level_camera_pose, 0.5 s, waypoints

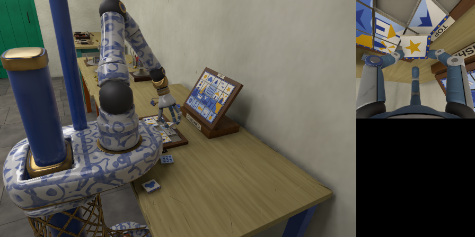R 1 551 999, 33 92 -22, 86 -20 48, 47, tips 0 -35 146, 31 19 147, -20 11 143. Base. Camera 626, 2 47 88, 100 -4 0
R500638500533592478586480548047t500500500i500500500m500500500 B500500500

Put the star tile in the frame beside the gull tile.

R505639483521590462598479504033t500509498i491488497m501500500
